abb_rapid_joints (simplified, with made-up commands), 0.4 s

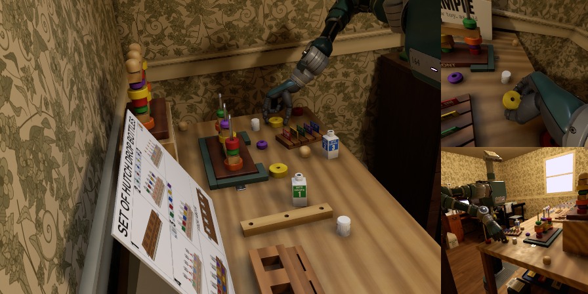R joints 67 94 -103 134 15 -44 115, 404 -289 16, 21 34 -91, 87 -50 1, 27, tips 15 17 124, 15 74 125, 7 43 73, -10 40 65, -21 39 58. Torso joints 698. Base. Camera 712 920 572, -9 -89 -45, -98 15 -10
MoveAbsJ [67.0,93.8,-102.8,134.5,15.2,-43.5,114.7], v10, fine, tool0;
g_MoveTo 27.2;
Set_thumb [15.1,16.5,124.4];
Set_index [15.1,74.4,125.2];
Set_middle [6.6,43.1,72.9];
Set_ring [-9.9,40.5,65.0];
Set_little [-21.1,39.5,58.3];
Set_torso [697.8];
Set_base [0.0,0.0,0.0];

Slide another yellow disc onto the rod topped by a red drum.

MoveAbsJ [70.7,92.7,-95.6,139.0,27.6,-51.5,108.1], v150, fine, tool0;
g_MoveTo 11.5;
Set_thumb [16.2,29.9,122.3];
Set_index [16.3,62.4,123.2];
Set_middle [6.6,43.2,68.7];
Set_ring [-9.8,40.4,60.9];
Set_little [-20.3,40.5,54.7];
